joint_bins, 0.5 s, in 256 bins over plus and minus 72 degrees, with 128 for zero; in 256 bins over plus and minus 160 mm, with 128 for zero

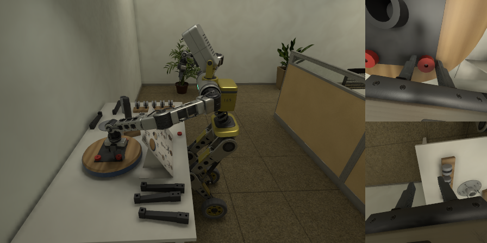R joints 68 123 -65 106 -74 82 156, 231 -570 273, 20 0 -98, -16 99 -4, 52. L joints 84 34 -102 50 96 -75 101, 578 317 81, 0 0 -100, -100 8 0, 45. Torso joints 319. Base. Camera 217 1204 839, -1 -86 -51, -100 0 1

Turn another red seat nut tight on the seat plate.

128 128 128 128 128 128 128 121 129 128 126 128 130 129 223 103 128 128 128 128
